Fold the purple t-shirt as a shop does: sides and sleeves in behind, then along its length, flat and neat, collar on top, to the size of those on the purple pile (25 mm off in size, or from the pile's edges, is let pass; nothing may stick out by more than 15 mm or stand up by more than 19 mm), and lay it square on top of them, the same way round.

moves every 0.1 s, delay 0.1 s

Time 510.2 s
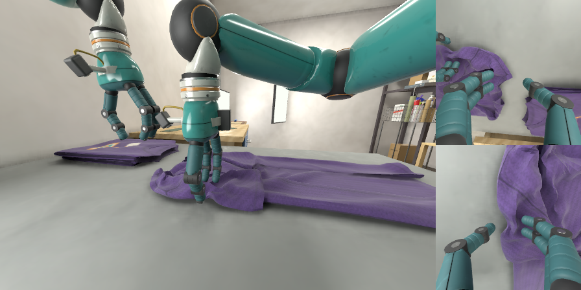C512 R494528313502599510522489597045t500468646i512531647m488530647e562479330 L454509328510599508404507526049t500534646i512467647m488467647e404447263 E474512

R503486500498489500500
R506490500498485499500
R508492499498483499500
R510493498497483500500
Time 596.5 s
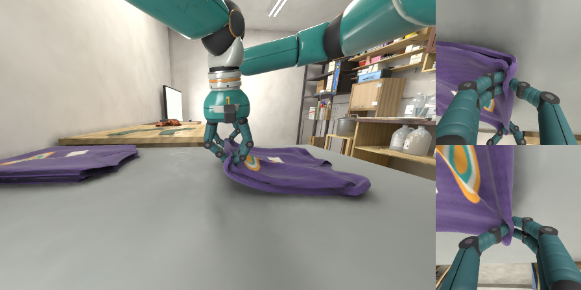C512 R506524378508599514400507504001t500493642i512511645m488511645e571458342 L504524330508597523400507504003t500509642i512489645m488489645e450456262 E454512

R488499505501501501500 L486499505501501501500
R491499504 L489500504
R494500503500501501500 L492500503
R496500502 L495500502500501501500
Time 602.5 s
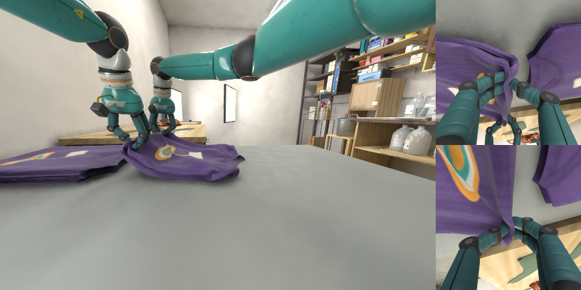C512 R443518396483594528402481504001t500493642i512511646m488512646e519469345 L440518348490593535401488504003t500509642i512490645m488489645e427457256 E454512

R489496500502498502500 L492495500501498501500
R488495500501498502500 L491495500501498501500
R488495500501498502500 L491495500501498502500
R490496500502498502500 L492496500
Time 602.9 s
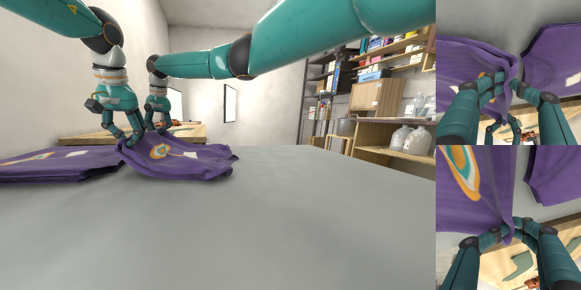C512 R438516397479593530402478500001t500493642i512511646m488512646e516468344 L436516348487592536401486501003t500509642i512490644m488489645e426456255 E454512

R493497500 L495497500500499501500
R496498500 L497498500500499501500
R497499500500500501500 L499498500
Li500521490
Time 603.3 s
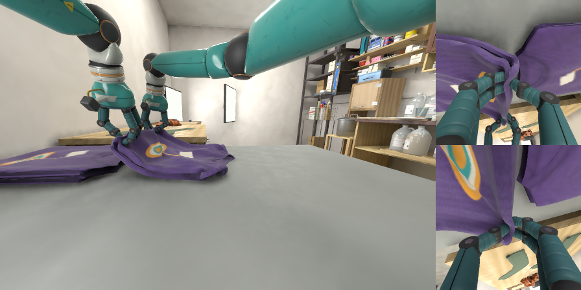C512 R436515396477592531403476499001t500493642i512511646m488512646e514468343 L435515348485592536401485500003t500509642i512490644m488489645e426455255 E454512

hold
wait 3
B501501501
B506507503
B513515506
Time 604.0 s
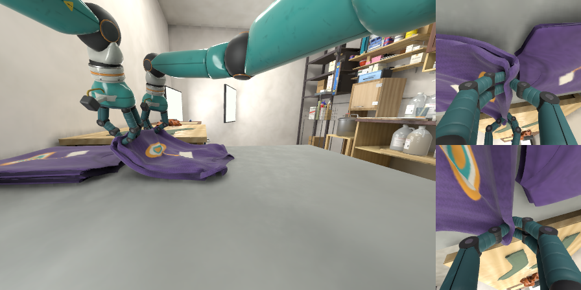C512 R435515396477592531403476499001t500493642i512511646m488512646e514468343 L435515348485592536401484500003t500510642i512490645m488489645e425455255 E454512

B520522508
B525527511
B528531513
B529533513
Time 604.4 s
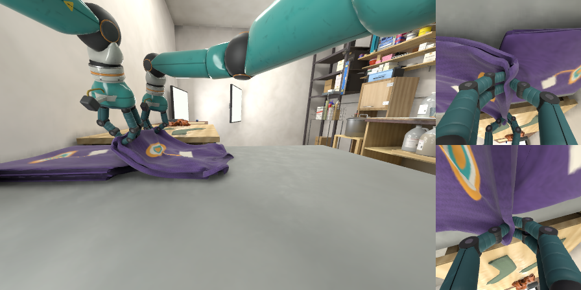C512 R436515396477592531403476499001t500494642i512511646m488512646e514468343 L435515348485592536401484500003t500510642i512490645m488489645e426455255 E454512

Lm500522489 B528533513
B526531512
B522526510
B517519508
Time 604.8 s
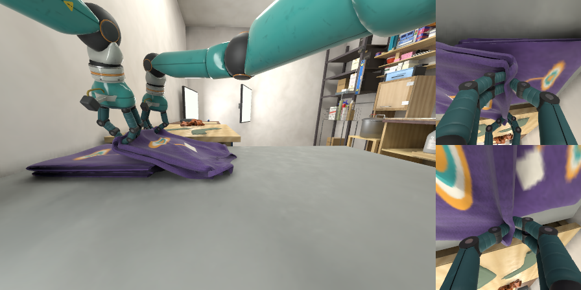C512 R436515396477592531403476499001t500494642i512511646m488512646e517468343 L435515348486592536401485500003t500510643i512490645m488489645e428455255 E454512

B511511505
hold
hold
hold
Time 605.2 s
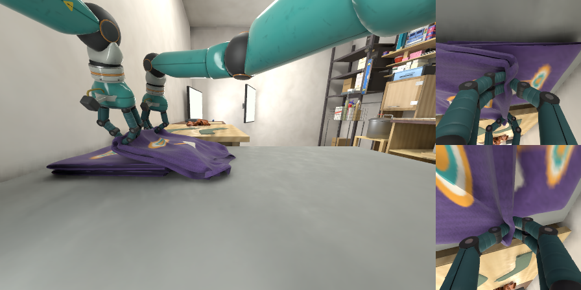C512 R436515396477592531403476499001t500494642i512511646m488512646e515468343 L435515348486592536401485500003t500510643i512490645m488489645e426455255 E454512

hold
hold
hold
hold
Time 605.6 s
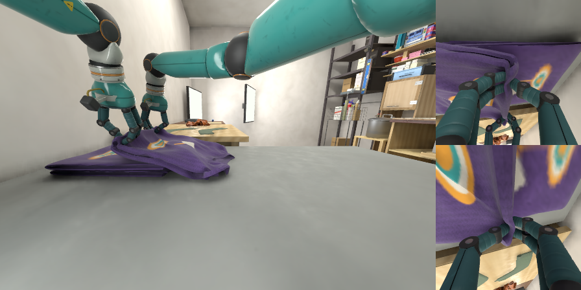C512 R436515396477592531403476499001t500494642i512511646m488512646e515468343 L435515348485592536401485500003t500510643i512490645m488489645e426455255 E454512

hold
E510499
E535498
E568496
E595494
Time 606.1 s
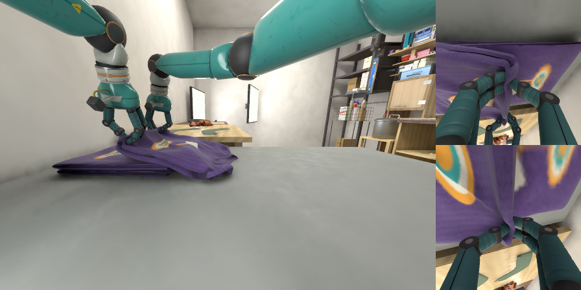C512 R443515399478592532403476503001t500494642i512511646m488512646e520468342 L440515350487592536401485504003t500510643i512490645m488489645e427455258 E457512

E604493
E591494
E561496
hold
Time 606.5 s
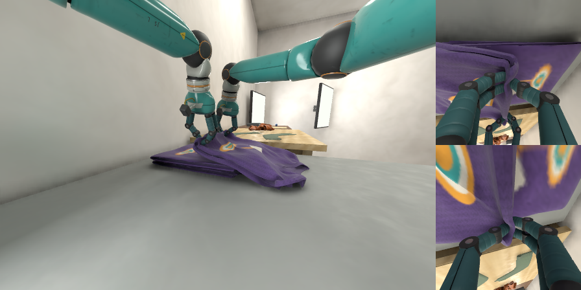C510 R522516407494592538414476544001t500494642i512511646m488512646e567469323 L499516364504592538412485546003t500510643i512490645m488489645e447456286 E482510

hold
hold
hold
hold
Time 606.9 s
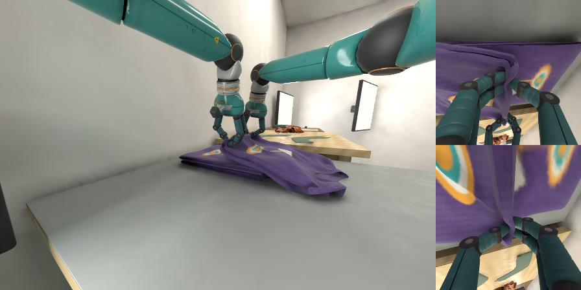C510 R535516405497592538417476550001t500494642i512511646m488512646e574469318 L508516364506592538416485552003t500510643i512490645m488489645e452456289 E486510

hold
R499500501
L499500501
R497500502501499501500 L498500502500499501500
R496500503502499501500 L497500503
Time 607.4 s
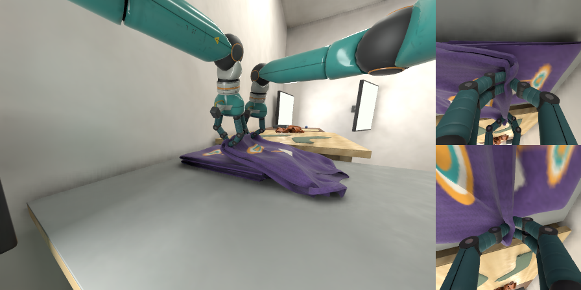C510 R534516405496592539417475550001t500494642i512511646m488512646e573469318 L508516364506592538416484551003t500510643i512490645m488489645e452456289 E486510

R494501504502499501500 L496500504501499501500
R493501506503499501500 L494501505501499502500
R491500507504499501500 L492501506501498502500
R490500508504498502500 L492501507501498502500
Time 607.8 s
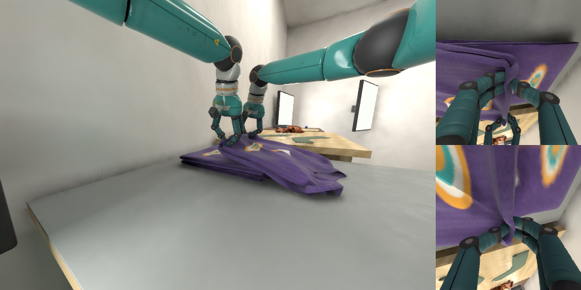C510 R532516407495591542417473548001t500494642i512511646m488512646e572470318 L506516366503592539415482550003t500510643i512490645m488489645e453456289 E486510

R490501508504498502500 L492500507502498503500
R490501508504498502500 L492501507502498503500
R489501508504498502500 L492501507501498502500t500474484m500522489
R489501508504498502500 L491501507501498502500
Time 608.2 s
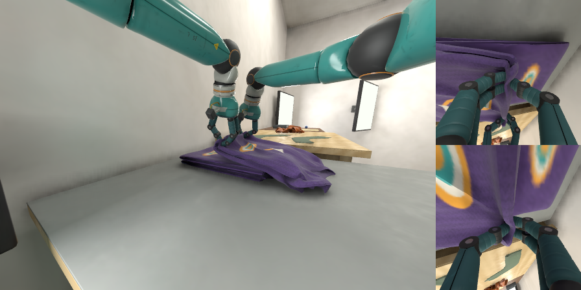C510 R527516411491588547416468544001t500494642i512511646m488512646e570471318 L502517369499591541415478547003t500510643i512490644m488490645e454457289 E486510

R490501508504499502500 L491501507501498503500
R489501508504499501500 L491501507502498503500
R489502507504499501500 L491501507
R489501507504499502500 L489501507501499502500
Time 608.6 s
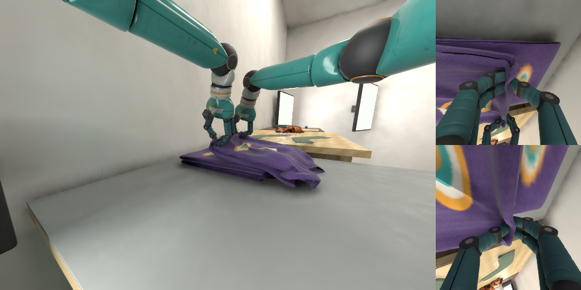C510 R523517414488585551416464540001t500494642i512511646m488512646e567472319 L499517372495590542414474545003t500510643i512490644m488490645e455458289 E486510

R489502507504499502500 L489501507501499503500
R489502508505499502500 L490502507501499503500
R489502507505499502500 L490502507501499503500
R489502507504499502500 L490502507501499503500
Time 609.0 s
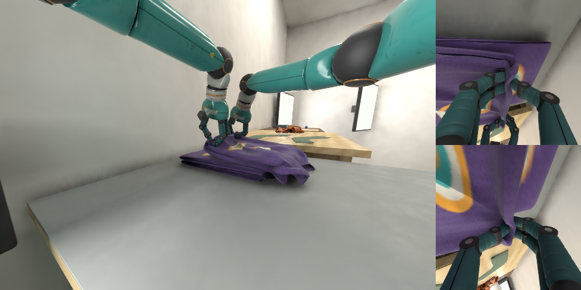C510 R518518417485581556417459537000t500494641i512512646m488512646e564474319 L494518375491590543415471543003t500510643i512490644m488490645e456459289 E486510

R489502507504499502500 L489502506501499502500
R489502507504500501500 L489502506501499502500
R489503505504500501500 L490502506501499503500
R491502505504500501500 L492501505
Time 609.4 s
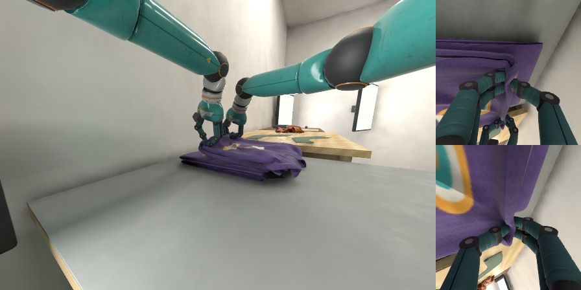C510 R513518420482577561418454533000t500494641i512512646m488512646e559476319 L489519378487589544415467541003t500510643i512491644m488490645e457461289 E486510

R494502504503499501500 L494501504501499502500
R495501503 L494500504
R496501502501500501500 L496501502
R497500502
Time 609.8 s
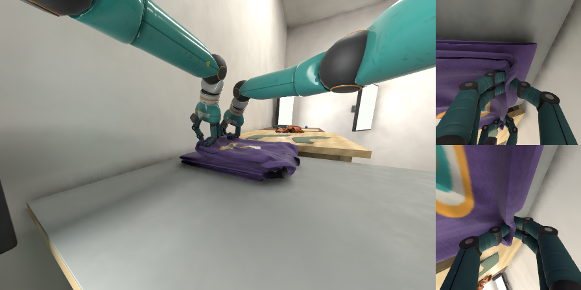C510 R510519422481575563418452532000t500494641i512512646m488512646e557477319 L486519380485588545415465540003t500510643i512491644m488490645e457462289 E486510

L499500501
hold
L500500500
hold
hold
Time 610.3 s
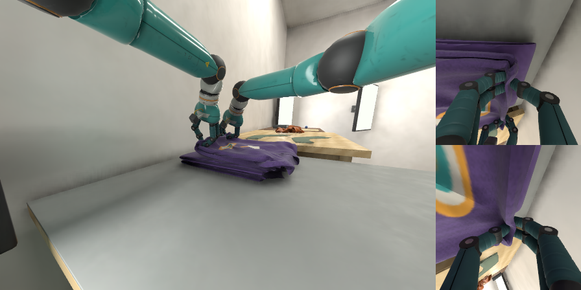C510 R510519422481575564418452532000t500494641i512512646m488512646e557477319 L486519380485588545415465540003t500510643i512491644m488490645e457462289 E486510

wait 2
L499500500
R499500500501500500500
R497500501 L497500501501500501500
R496501501501500501500 L496501501
R495501502502500501500 L494501502500500501500
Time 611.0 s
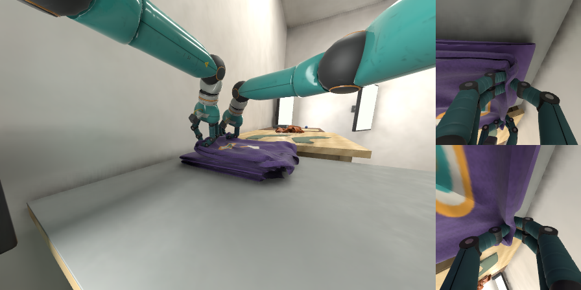C510 R509519422481574564418452531000t500494641i512512646m488512646e557477319 L486519380484588545416464540003t500510643i512491644m488490645e457462290 E486510

R494502502503500501500 L493501502500500502500
R493502502503500501500 L493501502
R493502502503501501500 L492502503501500502500
R493501502503501501500 L492502503
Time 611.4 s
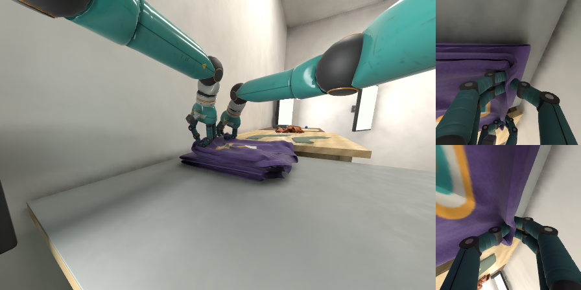C510 R507520423480572567419449529000t500494641i512512646m488512646e556478319 L482519381483587546416462540003t500510643i512491644m488490645e455463290 E486510

R492502502503500501500 L492502503501501502500
R493502503503500501500 L492502503501501502500
R493503503503501501500 L492502503501500502500
R493503503503501501500 L492502504501500502500
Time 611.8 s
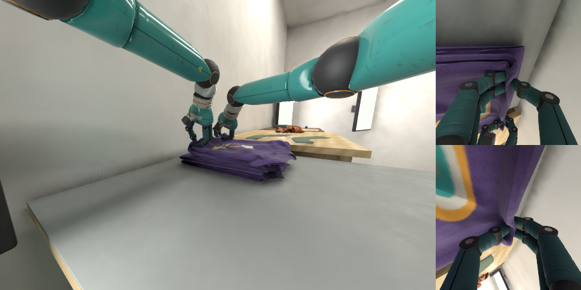C510 R504520424479569570420447528000t500494641i512512646m488512646e554479319 L480520382481586547418460541003t500510643i512491644m488490645e454463290 E486510

R493503503503500501500 L492503504501500502500
R494503502502500501500 L493503503500500502500
R494504502502500501500 L493503502500500502500
R495503502502500501500 L495503502501500502500
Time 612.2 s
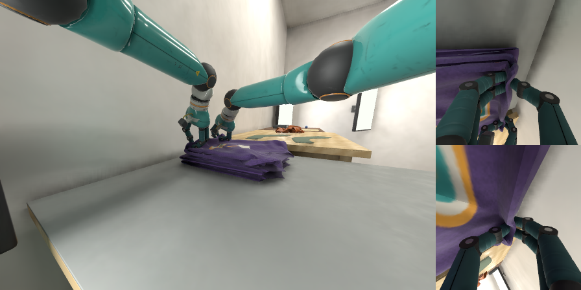C510 R501521425479566572421445527000t500494641i512512646m488512646e552480319 L476521384479585547419458540003t500510643i512491644m488490645e454464290 E486510

R497503502502501501500 L496502502501500502500
R498502501 L497501501
R499501501501500500500 L498501501
R499500501
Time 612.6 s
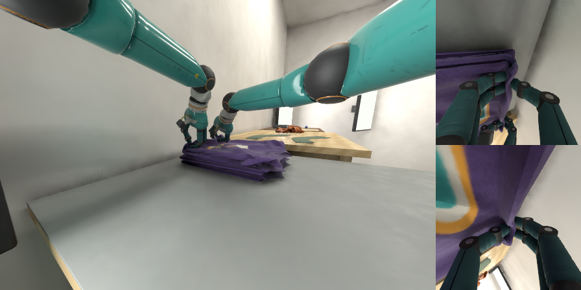C510 R499523426478564574422443526000t500494641i512512646m488512646e550481319 L474522384477585548420455540003t500510643i512491644m488490645e454465290 E486510

hold
hold
hold
R499499500t500520488i500477489m500478489 Lt500477487i500516492m500518492
R498498501t500509496i500488495m500488495 L499499501t500480490i500514494m500515494
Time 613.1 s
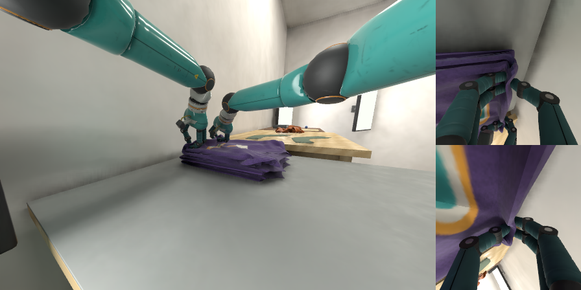C510 R499523426478563574422443526000t500494641i512512646m488512646e550482318 L474522384477585548420455540003t500510643i512491644m488490645e454465290 E486510

R497498501501500500500t500495502i500499499m500499499 L498498501t500486493i500509496m500511496
R497498501t500487504i500505500m500505500 L497498501t500498499i500499500m500500499
R498498500501500500500t500485504i500507500m500507500 L497498501501500500500t500507502i500492502m500493502
R498498500t500487503i500507501m500507501 L498498501t500509502i500492502m500491502
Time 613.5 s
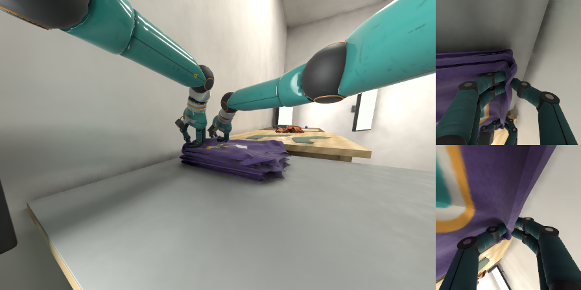C510 R498521426478563575422443525014t500484645i512515646m488515646e549481318 L473522385477584548420455540007t500512644i512488645m488488645e454465290 E486510

R499498501501500500500t500493501i500506501m500506501 L498498501t500512502i500489502m500489502
R498498501t500496500i500505500m500505500 L498499501t500507501i500493501m500494501
R498498500i500504500m500505500 L498498501501500500500t500506500i500494500m500495500
R498498500501500501500t500497500i500504500m500504500 L498498501m500497500
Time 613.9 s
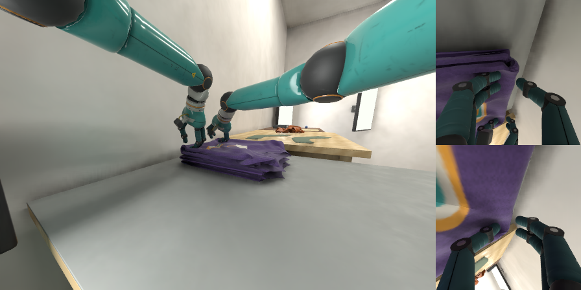C510 R497521426478562575422443524028t500477646i512521646m488521646e549481318 L472521385477584549420455539027t500523646i512479647m488479647e453464290 E486510

R498498501t500497500i500504500m500504500 Lt500504500i500496500m500496500
R498498501501500500500t500496500i500504500m500504500 L499499501i500496500m500496500
R497497500t500496500i500505500m500505500 L498498501t500504500i500495500m500495499
R498498500501500500500t500496500 L498498501501500500500
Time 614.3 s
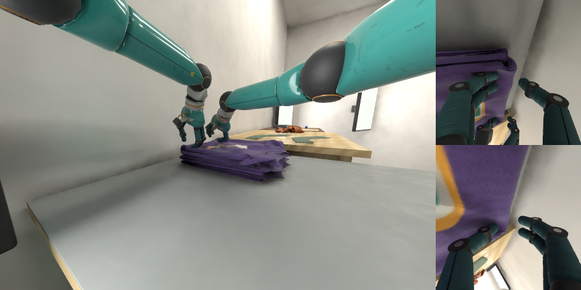C510 R496520427478561576422442524036t500473646i512526647m488526646e548481318 L472520386477584549420455539035t500527646i512474647m488474647e452464290 E486510

R498498501t500496500i500505500m500505500 L498498501t500505500i500495500m500495500
R498498501t500496500 L498498501
R498498500 Li500497500m500497500
R499499499501500500500 L499499500
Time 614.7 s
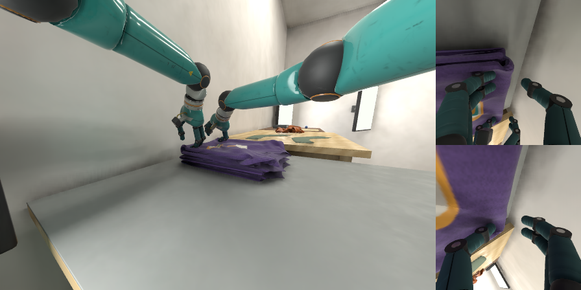C510 R496519427478560577422442523045t500468646i512530647m488531646e548480318 L471519386477583550420454539044t500531646i512470647m488470647e451463290 E486510

R500500500
hold
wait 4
R500499500
hold
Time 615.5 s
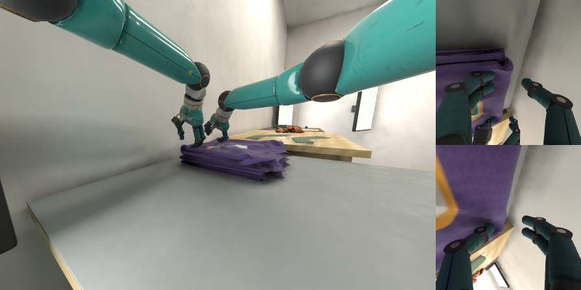C510 R496519427478560577422442523046t500468646i512531647m488531646e548481318 L471519386477583550420454539045t500532646i512470647m488469646e451463290 E486510

hold
hold
R500499500 L500499500
R500497500 L500497500
R500494500 L500493500
